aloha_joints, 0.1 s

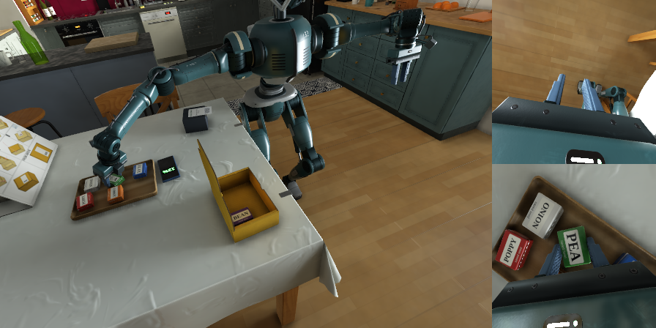R joints 83 84 -112 40 85 -71 95, 218 -826 786, -29 -32 -90, -73 69 -1, 48. L joints 94 78 -76 122 94 -99 44, 378 337 961, 14 1 -99, -1 -100 -1, 33. Torso joints 302. Base. Camera 1044 -530 1392, -72 22 -66, 36 93 -9
[1.641, 1.363, -1.324, 2.135, 1.644, -1.734, 0.762, 0.30, 1.442, 1.466, -1.950, 0.699, 1.492, -1.238, 1.657, 0.43, 0.302, 0.000, 0.000, 0.000]

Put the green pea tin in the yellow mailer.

[1.641, 1.363, -1.324, 2.135, 1.644, -1.734, 0.762, 0.30, 1.441, 1.466, -1.950, 0.699, 1.492, -1.238, 1.657, 0.33, 0.302, 0.000, 0.000, 0.000]
